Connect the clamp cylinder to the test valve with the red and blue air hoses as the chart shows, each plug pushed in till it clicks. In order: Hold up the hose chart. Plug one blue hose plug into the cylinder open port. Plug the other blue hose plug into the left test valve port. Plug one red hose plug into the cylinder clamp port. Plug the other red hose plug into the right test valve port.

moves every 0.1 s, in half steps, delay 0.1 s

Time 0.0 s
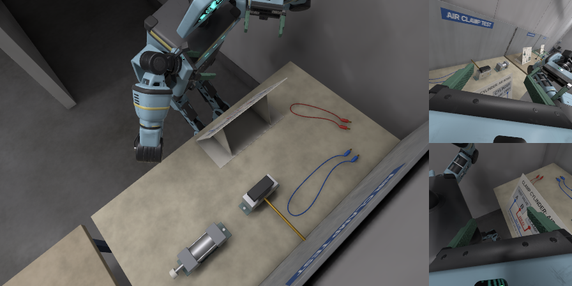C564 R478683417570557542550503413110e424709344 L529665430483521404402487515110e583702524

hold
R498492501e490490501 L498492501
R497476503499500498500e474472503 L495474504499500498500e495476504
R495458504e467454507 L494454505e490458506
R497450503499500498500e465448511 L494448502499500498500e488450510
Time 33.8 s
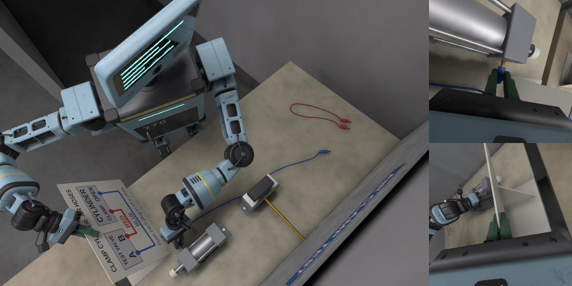C564 R380725271570568478434550444003e292692342 L442773266494585447430459442014e505727343

L505500493
hold
hold
L510500487
L515500480
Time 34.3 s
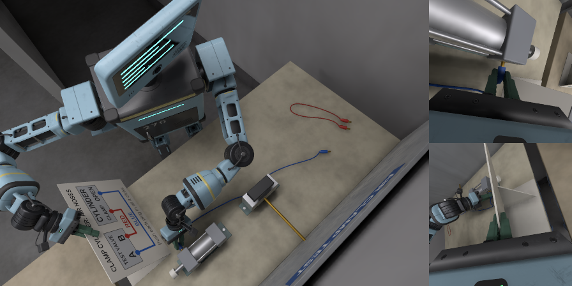C564 R380725271570568477434550444003e292692342 L442773265494585448430459442014e505727343

L519500476
L521500472
L524500470
L519500473
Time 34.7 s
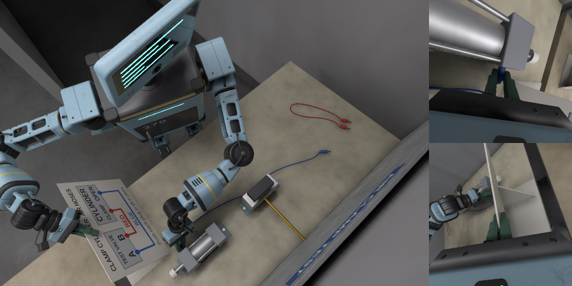C564 R379725271570568477434549444003e292692342 L444773263493586449430460442014e505726342

L516500479496498498500
L510500487
L503500495
L497500503
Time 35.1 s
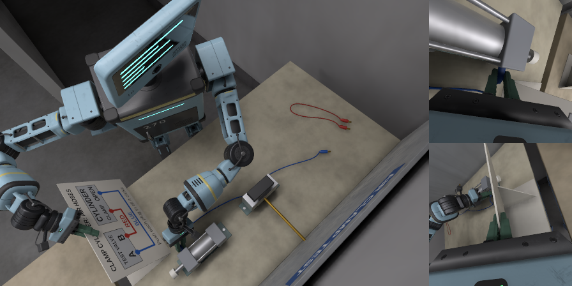C564 R380725271570568477434550444003e292692342 L444773263493586449430460441014e505726342

L497500503
hold
hold
L497500503500500500516
hold
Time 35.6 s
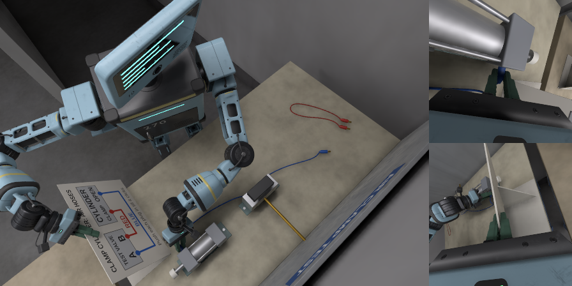C564 R380725271570568478434550444003e292692342 L444773263494585447430459442014e505727343

hold
hold
L502488509
L504468520
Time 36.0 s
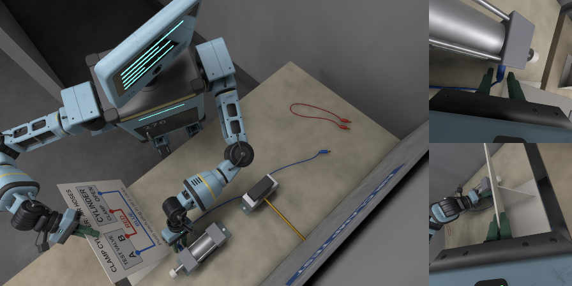C564 R380725271570568478434550444003e292692342 L443773264494585448430459442030e505727343

L511450535502498499500
L521440547502496499500e544474503
L536438559504492499500
L553442567506488498500
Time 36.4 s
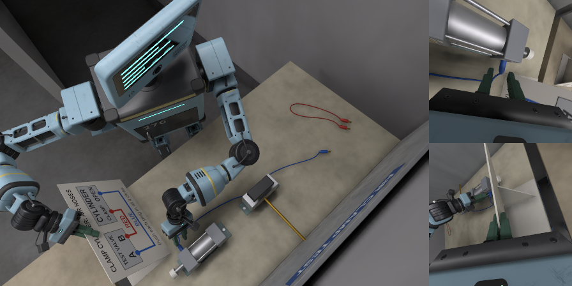C564 R380725271570568478434550444003e292692342 L445764271495585448431460440030e511723343

L566450570507486496500
L578458568507484496500
L585468565507484496500
L592478561509486498500
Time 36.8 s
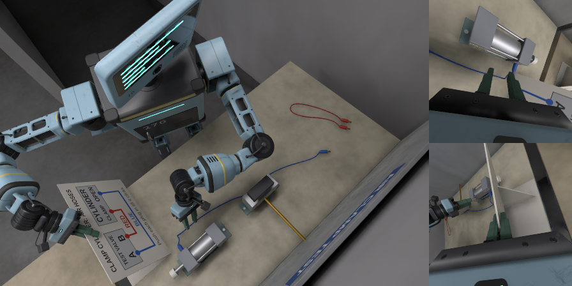C564 R380725271570568478434550444003e292692342 L459753285502587451436463432030e525720347

L595486558510486497500
L597488557509484495500
L597488557507484496500
L599490556507484496500
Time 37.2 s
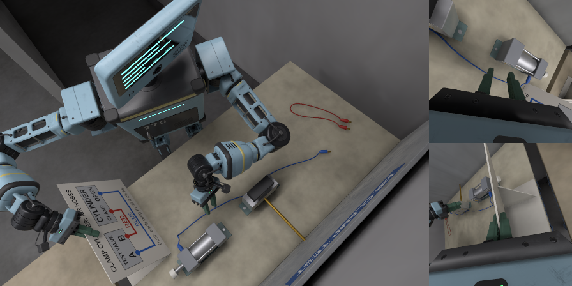C564 R380725271570568478434550444003e292692342 L479748298509590457443469424030e540718357

L599490556507484496500
L597490557509486498500
L597488557509486498500
L597488557507486496500
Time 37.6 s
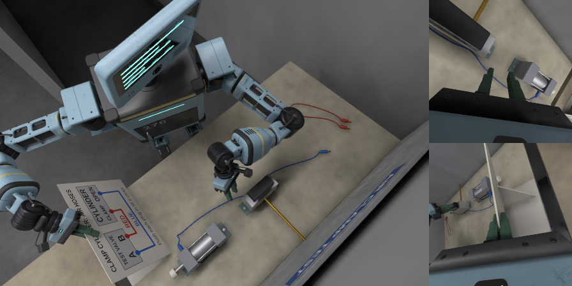C564 R380725271570568478434550444003e292692342 L500746310515591462451474417030e554716371

L597490557507484496500
L597492557507484496500
L597496557507486496500
L596502556507486496500
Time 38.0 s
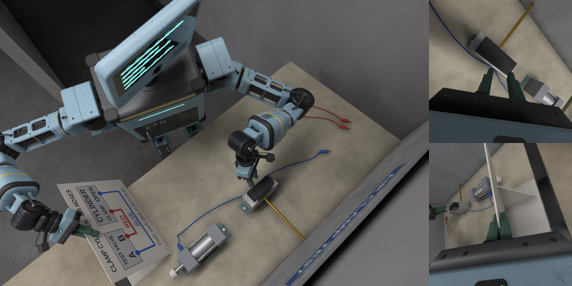C564 R380725271570568478434550444003e292692342 L521744323521593469461479411030e564712390

L597508554509484498500
L597516554507484496500
L594524554507486496500
L593530553507486496500
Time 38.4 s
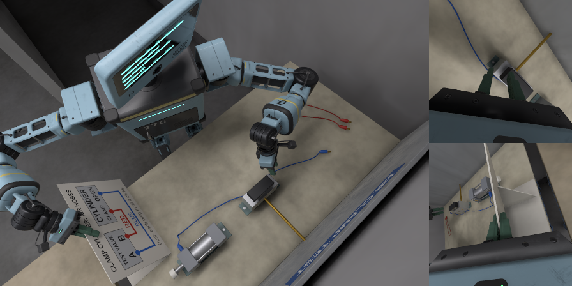C564 R380725271570568478434550444003e292692342 L541745335526594477470485406030e570707410

L592532551507486496500
L593534553507486496500
L593532553506486498500
L592532551506484498500
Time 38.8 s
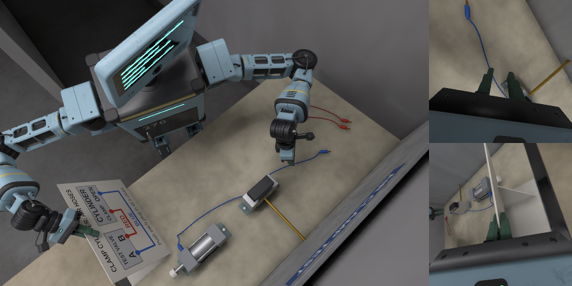C564 R380725271570568478434550444003e292692342 L562752346530594485480491402030e570701427

L590532552507484496500
L590532552507486496500
L589532551506486498500
L582530546506488498500
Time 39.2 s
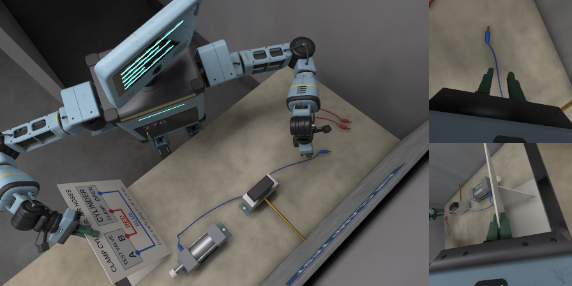C564 R380725271570568478434550444003e292692342 L582759357533594493491496400030e569697437

L565522537505490496500
L545512525503492497500
L526504515
L511504507
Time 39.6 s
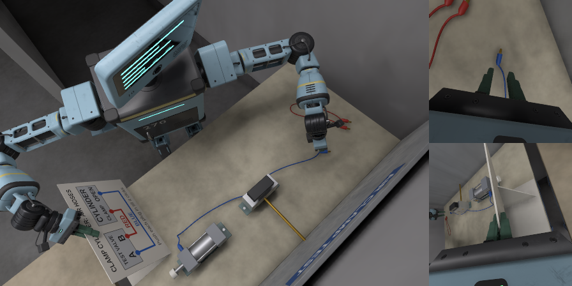C564 R380725271570568478434550444003e292692342 L596764366535594499499500400030e568695440

hold
L500504500
hold
hold
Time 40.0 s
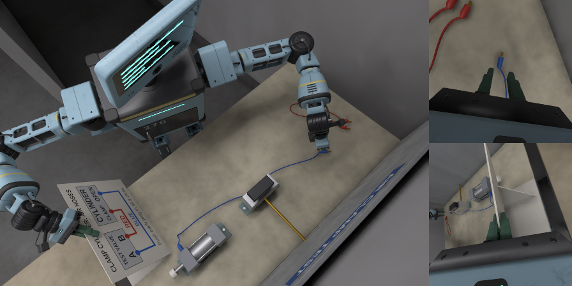C564 R380725271570568478434550444003e292692342 L597765366535594499499500400030e568694441

hold
L507520499
L512540498
L516552497
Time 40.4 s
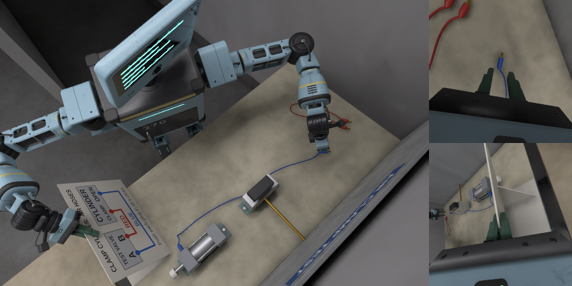C564 R380725271570568478434550444003e292692342 L598768366535594500499500400030e568695440

L519554497500502500500
L518552500
L516546500
L513536500
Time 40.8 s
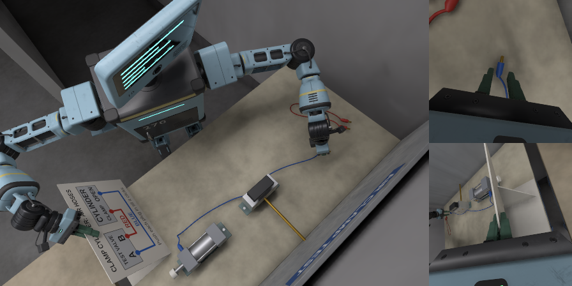C564 R380725271570568478434550444003e292692342 L602779366535594500498500400030e569699437

L510526499
L506514501
hold
hold
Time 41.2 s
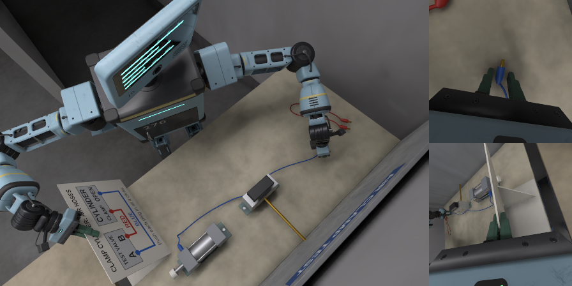C564 R380725271570568478434550444003e292692342 L604784366535594499498500400030e569702435

L500500500500500500470
hold
hold
hold
hold
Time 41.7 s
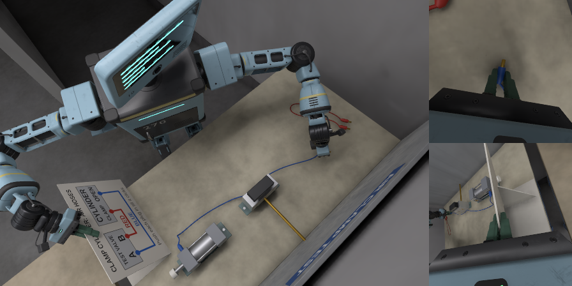C564 R380725271570568478434550444003e292692342 L604784366535594500498500400014e569702435

hold
L494476505
L486452509500502500500
L468440508500506500500
L447446505500512500500
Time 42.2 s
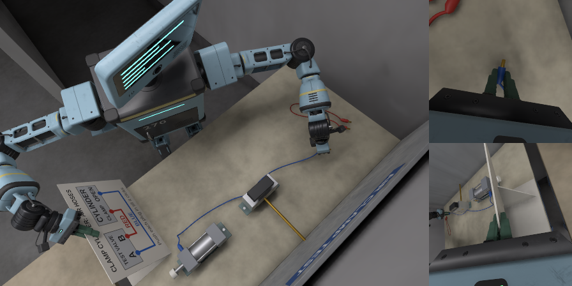C564 R380725271570568478434550444003e292692342 L602777367535594499497500400014e569699438

L424462493500520500500
L405480483500526500500
L397490479500528500500
L396492478500528500500
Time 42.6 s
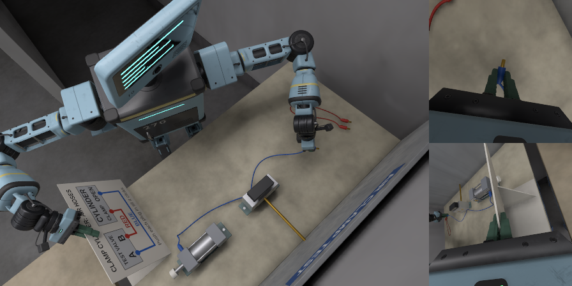C564 R380725271570568477434550444003e292692342 L584770365535594493481500402014e567694442

L394494476500530500500
L394494476500530500500
L394494476500530500500
L395496473500530500500e508532457
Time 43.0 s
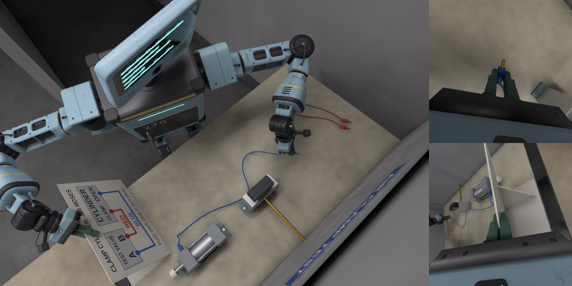C564 R380725271570568478434550444003e292692342 L561768360533593485460500408014e568697439

L398500468500530500500
L397504458500532500500
L399512451500530500500
L407518445500530500500
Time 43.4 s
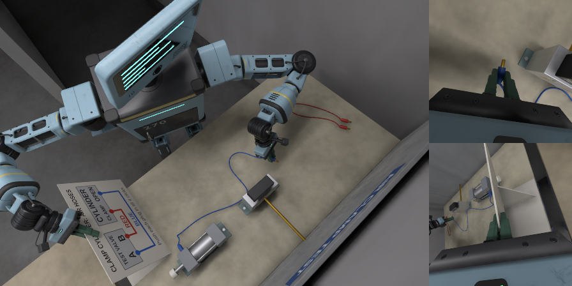C564 R380725271570568478434550444003e292692342 L539769353529593478440500420014e570705427

L418520446500528500500
L429520449500524500500
L445514465500518500500
L459510482500512500500
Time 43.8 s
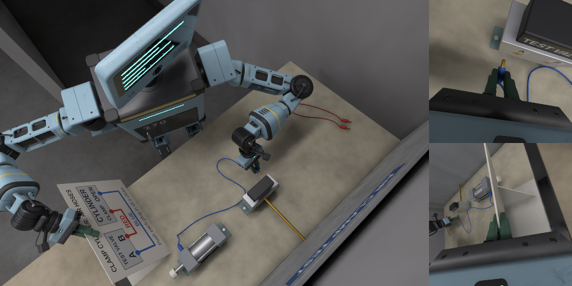C564 R380725271570568478434550444003e292692342 L522773342524593473426500433014e567718409

L480504491
L498502494
L505500493
L506500495
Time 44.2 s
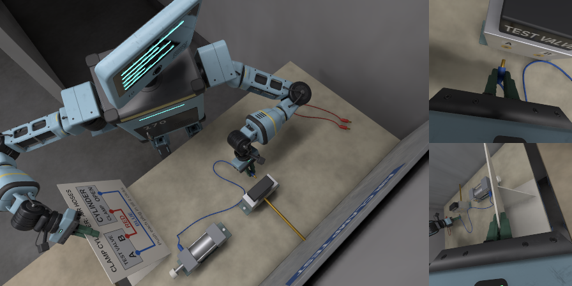C564 R380725271570568478434550444003e292692342 L518774340523593472424500435014e565721404

hold
L502500499
hold
hold
L506498492501502502500
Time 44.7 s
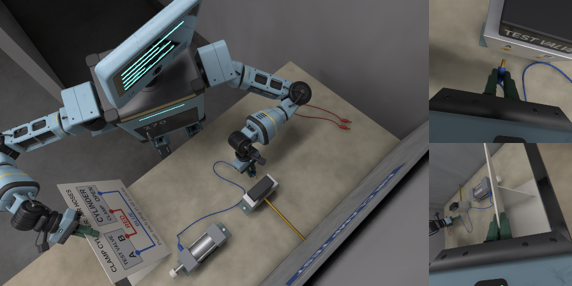C564 R380725271570568478434550444003e292692342 L519774339523593472424500435014e565721404

L513498487
L514498486501500502500
L511500488
L508498488
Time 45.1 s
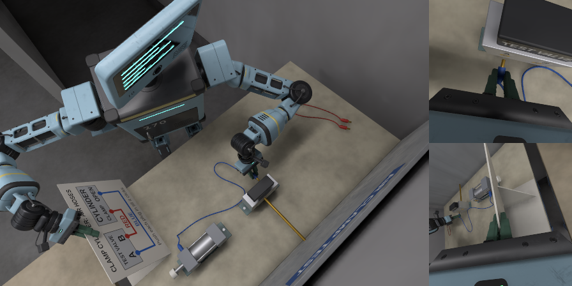C564 R380725271570568478434550444003e292692342 L521773336522594473423500436014e566720404

L508498488
L511500488
L509500490
L506500492
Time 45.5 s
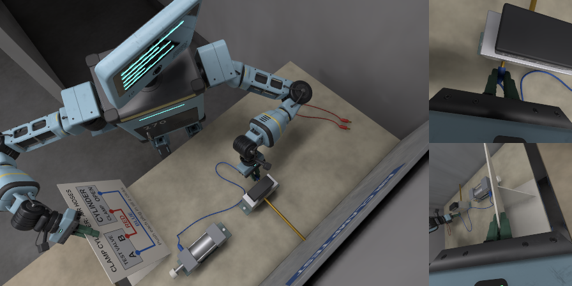C564 R380725271570568478434550444003e292692342 L523773334522594474423500436014e566720403

hold
hold
L510500487
L516500482
L518500477
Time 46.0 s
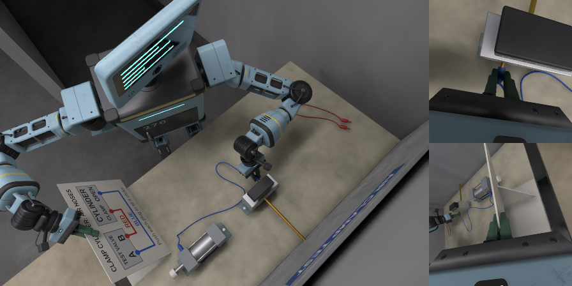C564 R380725271570568477434550444003e292692342 L524773334522594474423500436014e566720403

L522500474
L524500470
L521500475
L516500479
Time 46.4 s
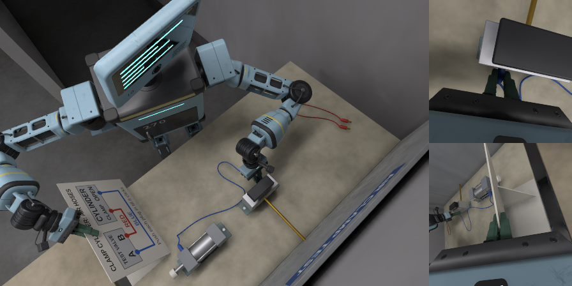C564 R379725271570568477434550444003e292692342 L525773332521595475423500436014e566720402

L511500485
L503500495
L498500501
L497500503
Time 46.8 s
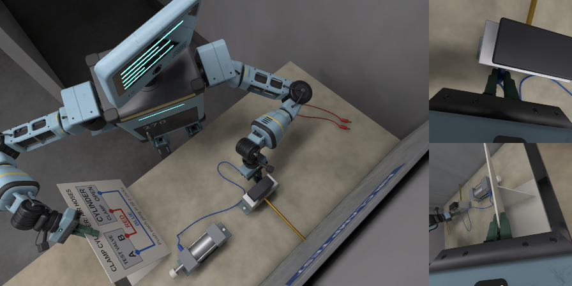C564 R380725271570568478434550444003e292692342 L525773332521594474423500436014e566720402

hold
hold
L497500503500500500516
hold
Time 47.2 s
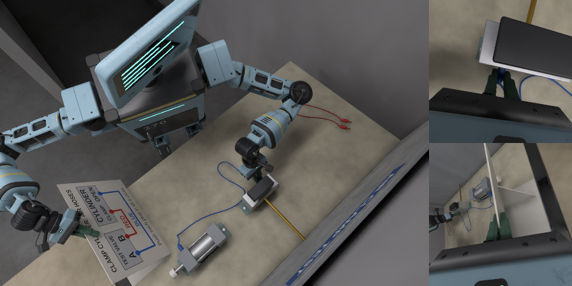C564 R380725271570568478434550444003e292692342 L525773332522594473423500436014e566720403

hold
hold
L498488504
L492464509
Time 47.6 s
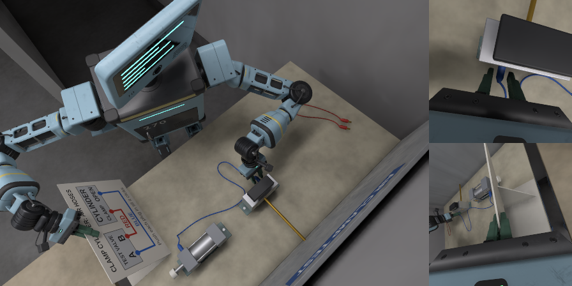C564 R380725271570568477434550444003e292692342 L525773333522594473423500436030e566720403

L487440516
L484424518500498500500
L488414520501494502500
L494404518501490502500
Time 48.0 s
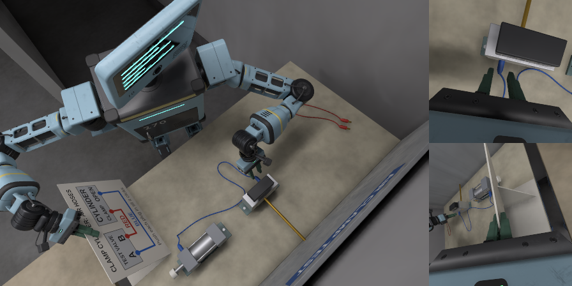C564 R380725271570568478434550444003e292692342 L522762336522594473424500435030e567716402

L516410523501488502500
L551432530503488500500
L582458533504488502500
L596480534503490503500
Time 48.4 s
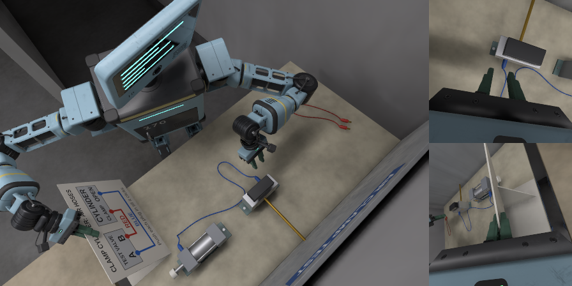C564 R380725271570568478434550444003e292692342 L526744341524594476429500430030e569708405

L602492535501490502500
L603496534500490500500
L603496534501490502500
L603496534501490502500
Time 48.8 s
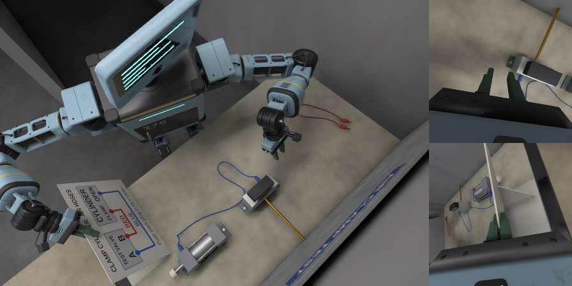C564 R380725271570568478434550444003e292692342 L548741348524595479435500424030e570699427

L602496535501488502500
L602500538501488502500
L599504540500490500500
L598512546500490500500
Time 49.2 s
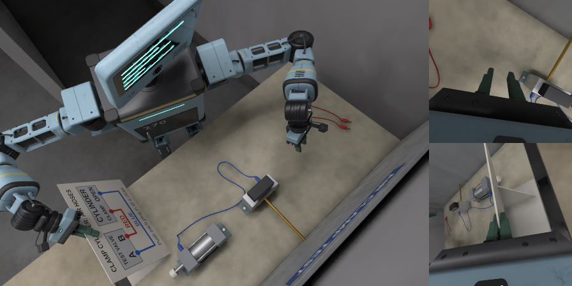C564 R380725271570568478434550444003e292692342 L570740355524595482441499419030e568692442

L593520553501490502500e483482542
L587528558501490502500
L581532560500490500500
L576540567501488502500
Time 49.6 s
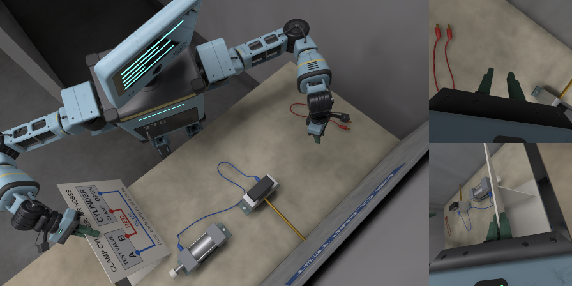C564 R380725271570568478434550444003e292692342 L590744366524596484447499415030e564687451

L576540567501488502500
L575542565501490502500
L575542565500490500500
L575540565500490500500
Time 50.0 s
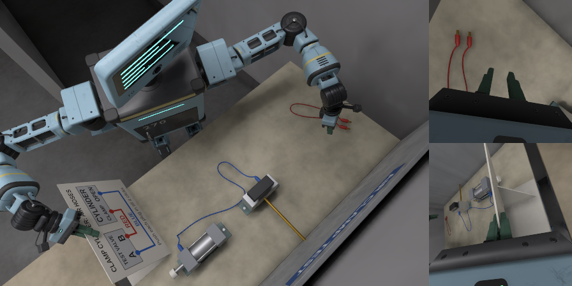C564 R380725271570568478434550444003e292692342 L607753381524596487455499411030e561684456

L572538562501490502500
L566536557501492502500
L552528547502494499500
L537516535502494499500
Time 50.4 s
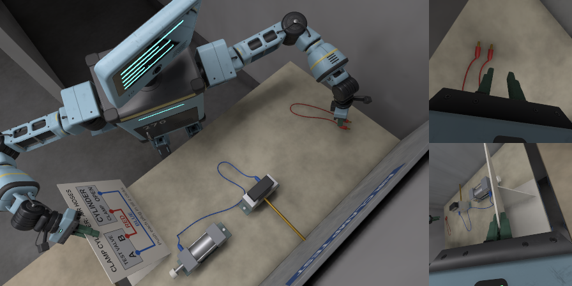C564 R380725271570568478434550444003e292692342 L622762394524596489461499408030e561684455

L521508519
L509506508
hold
L500502500
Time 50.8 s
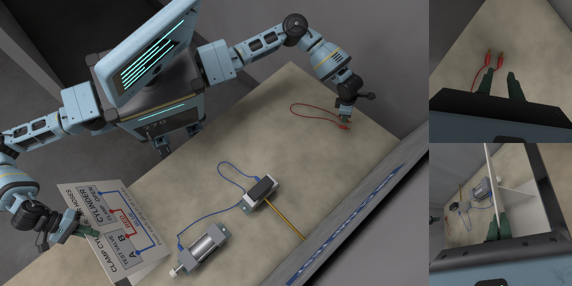C564 R380725271570568478434550444003e292692342 L628764399525596490463500407030e562685455

hold
hold
L503520497498500494500
L506542495495502491500
L509556495495502488500
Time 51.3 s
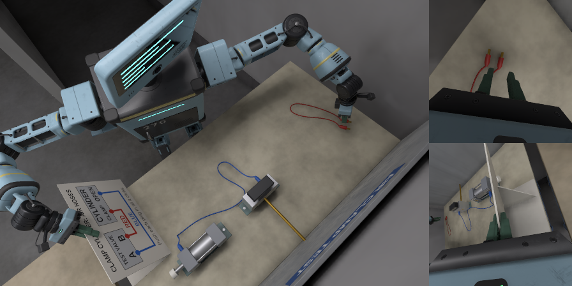C564 R380725271570568478434550444003e292692342 L628766399526596490464500407030e562685454

L513556494495500488500
L513552494496502493500
L513546494499502496500
L512538495
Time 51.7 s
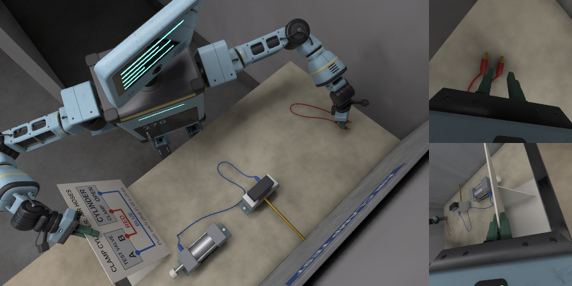C564 R380725271570568478434550444003e292692342 L631778398533593486462500407030e564688451

L510526497
L506512498
hold
L500502500
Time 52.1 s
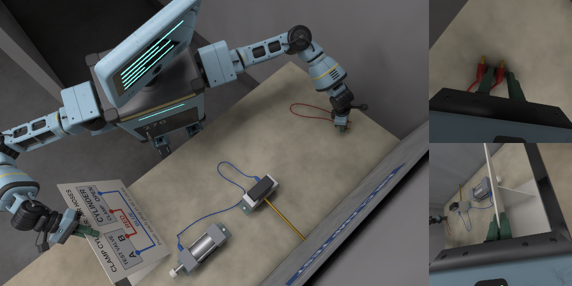C564 R380725271570568478434550444003e292692342 L633784397534593486462500408030e565691448

L500502500500500500470
hold
hold
hold
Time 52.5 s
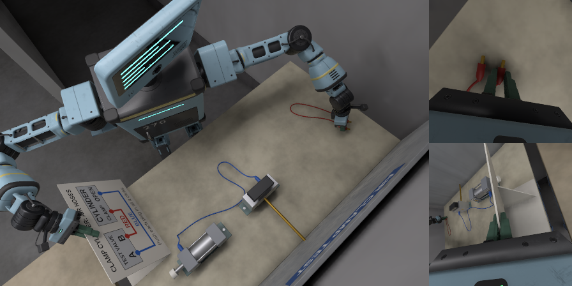C564 R380725271570568478434550444003e292692342 L633784397534593486462500408015e565691448

hold
hold
L495478507
L486454509e484480534
L470440504e481472539
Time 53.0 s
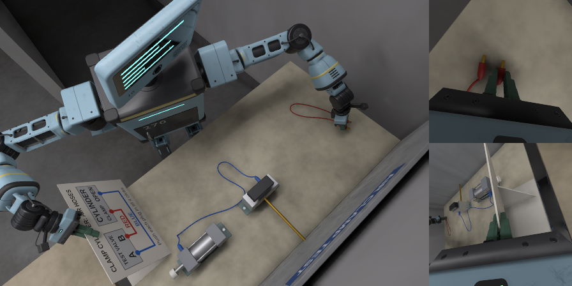C564 R380725271570568478434550444003e292692342 L632781398534593487462501408014e565690449

L450444493500502500500e478468539
L427464478500506500500
L413482461498506501500
L406494453500506500500
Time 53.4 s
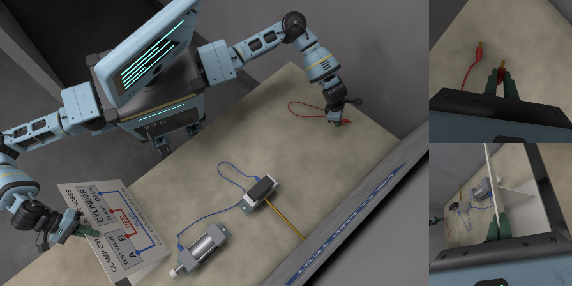C564 R380725271570568477434550444003e292692342 L619771395534593485459500409014e560684457

L405496452500508500500
L402496451500508500500
L403496453500508500500e501508502
L405494452498508501500
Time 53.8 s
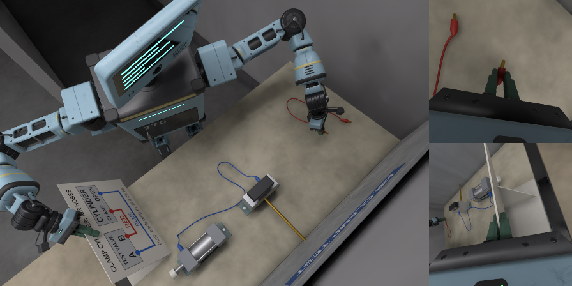C564 R380725271570568477434550444003e292692342 L598770384533593483455500411014e560682458

L405494452500506503500
L404498453501506502500
L404496453500508500500
L405496454500508500500
